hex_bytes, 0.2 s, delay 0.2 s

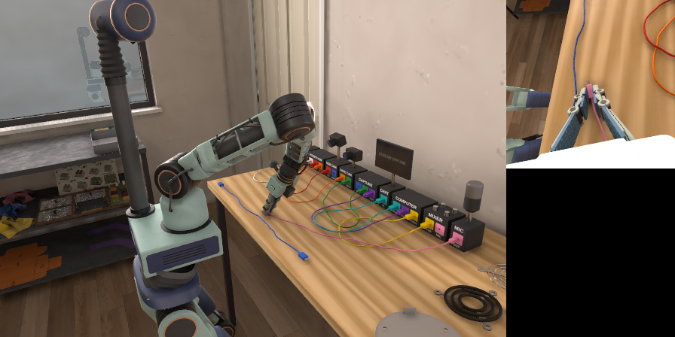R 15 661 1258, -36 86 36, 71 0 70, 12. Base. Camera 685, -2 36 93, 100 6 0

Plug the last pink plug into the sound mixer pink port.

80381573E7D280B866FFF800800800
